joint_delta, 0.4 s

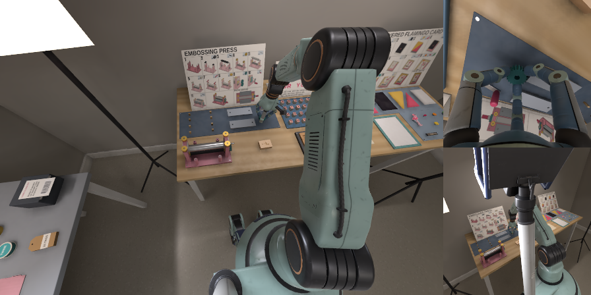R joints 10 42 86 6 44 -103, 540 -90 43, 0 5 -100, 2 100 5, 28, tips 0 -22 145, 19 10 145, -19 11 146. Torso joints 267. Base. Camera 37 201 694, 47 -7 -88, -14 -99 0

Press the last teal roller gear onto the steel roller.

R552468555732574420485t500515493i481489489m518489490 B500500500
